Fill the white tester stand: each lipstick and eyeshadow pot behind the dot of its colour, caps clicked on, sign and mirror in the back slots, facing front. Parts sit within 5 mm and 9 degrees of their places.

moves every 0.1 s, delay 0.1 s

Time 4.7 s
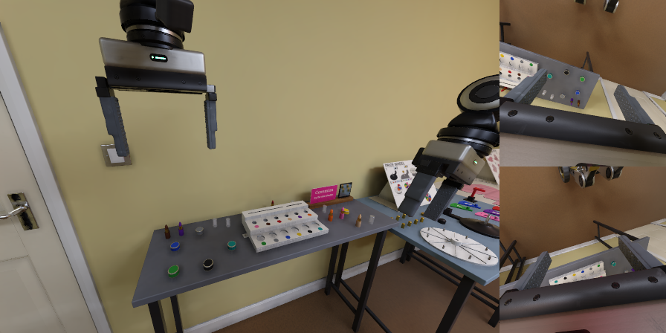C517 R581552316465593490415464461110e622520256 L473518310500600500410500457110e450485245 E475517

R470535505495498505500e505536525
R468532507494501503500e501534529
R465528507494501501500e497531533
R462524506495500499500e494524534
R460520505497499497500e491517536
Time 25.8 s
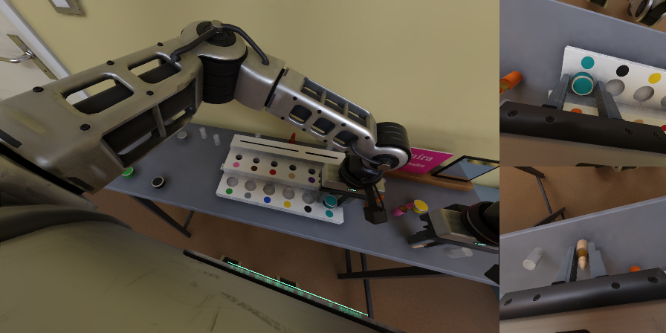C555 R602608265500600500403500523019e631528204 L555606290500600500403500523041e489530310 E518555

R494485504 L477469512500497500500e476476512
R484478511e502495513 L464473519500495500500
R471477521e502491533 L456482523500495500500
R461481528 L452492525500495501500
R456485532 L451497526500495501500
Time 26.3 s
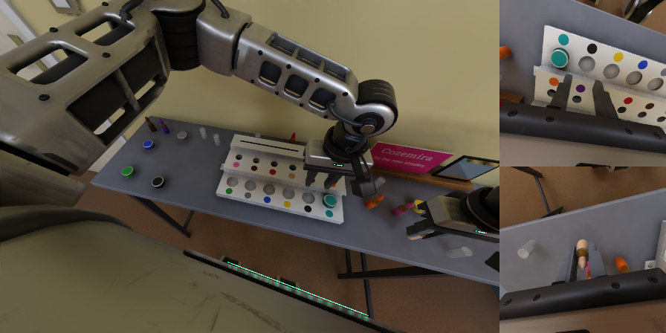C555 R595600270501600500403500523018e631526211 L542593297501600501401501516034e474520317 E518555

R455489532 L451499525500495501500
R455491531 L452500525499496500500
R455492532 L452500525500496500500
R455492532e475490554 L452500525500495501500e450497497
R455492532e471490550 L452500525500495501500e451496493
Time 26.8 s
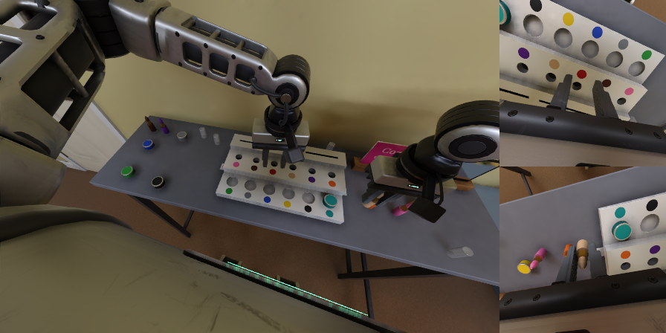C555 R572594287501600500403501523018e624519243 L515591311501600501400501508034e446519320 E518555

R456492532e468493546 L452499526500495500500e451498489
R455492532e466497542 L451500526500495500500
R455493532e463498539 L451500526500495501500
R457498531e462501535 L452500525500495501500
R460503529e461504531 L452499525500495501500
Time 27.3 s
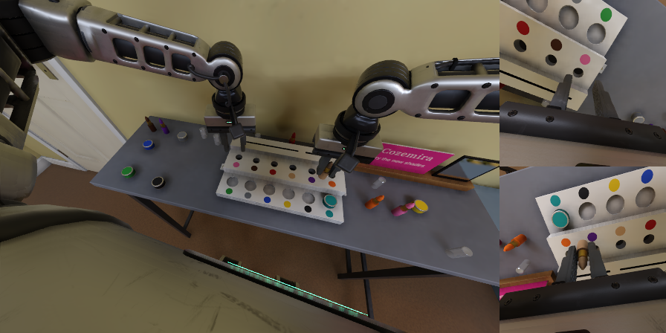C555 R547590304501600500403501523018e606517268 L489592324500600500400500498034e420519314 E518555

R469509523 L452499525500495500500
R482513513 L452499526500495500500
R493511505 L452499526500496501500
L452499525500496501500
L452500525500495500500
